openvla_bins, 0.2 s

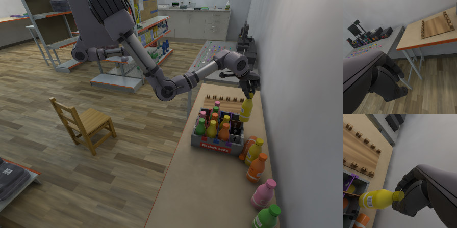R 393 -97 828, 35 87 35, 63 -49 60, 21, tips 15 28 124, 22 64 125, 5 65 125, -12 42 56, -28 40 51. L -162 -323 1268, 10 83 55, -94 26 -21, 20, tips 15 -29 124, 22 -64 125, 5 -65 125, -11 -41 66, -27 -38 60. Base. Camera 1496, -2 -78 -62

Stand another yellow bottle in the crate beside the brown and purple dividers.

121 117 150 128 128 128 17 128 128 128 128 128 128 128 128 128 128 128 128 128 128 128 128 128 128 128 128 128 55 128 128 128 128 128 128 128 128 128 128 128 128 128 128 128 128 128 128
